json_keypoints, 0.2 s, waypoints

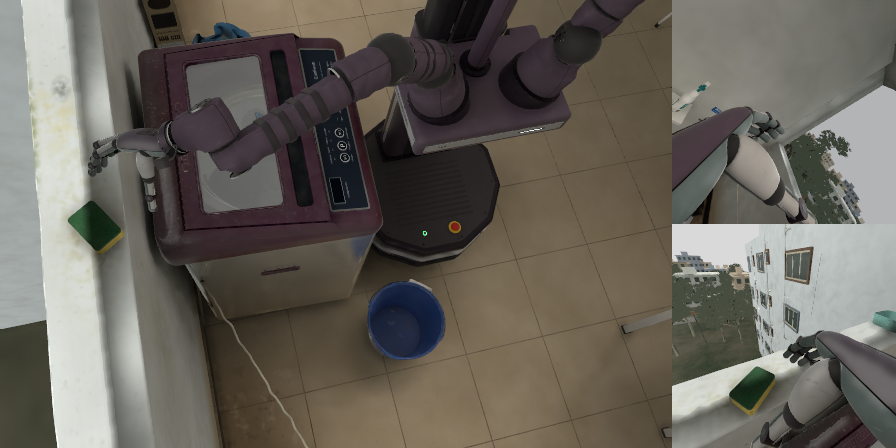R 307 -921 1294, 37 -46 -81, -70 -71 9, 114, tips 15 -24 137, 21 109 141, 4 109 141, -13 110 136, -28 111 118. L 489 76 1555, 0 -99 10, -100 0 -1, 114, tips 15 24 137, 21 -109 141, 4 -109 141, -13 -110 136, -28 -111 118. Camera 830 -706 2386, -32 14 -94, 23 97 7
{"right": {"points": [262.8, -865.7, 1390.6, 353.5, -873.8, 1287.6, 259.8, -969.1, 1300.0], "thumb": [15.1, -24.4, 137.4], "index": [21.0, 109.3, 140.6], "middle": [4.0, 109.5, 140.5], "ring": [-12.5, 110.0, 135.9], "little": [-28.1, 111.1, 118.1]}, "left": {"points": [488.8, 195.1, 1542.3, 421.7, 75.7, 1554.1, 555.9, 75.9, 1555.3], "thumb": [15.0, 24.4, 137.4], "index": [21.1, -109.3, 140.6], "middle": [4.0, -109.3, 140.5], "ring": [-12.5, -110.0, 135.9], "little": [-28.0, -111.1, 118.1]}}

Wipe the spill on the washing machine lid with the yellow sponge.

{"right": {"points": [274.6, -883.4, 1369.8, 360.6, -903.8, 1264.5, 260.7, -990.9, 1285.3], "index": [21.1, 109.2, 140.6]}, "left": {"points": [489.2, 194.7, 1542.3, 422.0, 75.3, 1554.1, 556.2, 75.4, 1555.5]}}
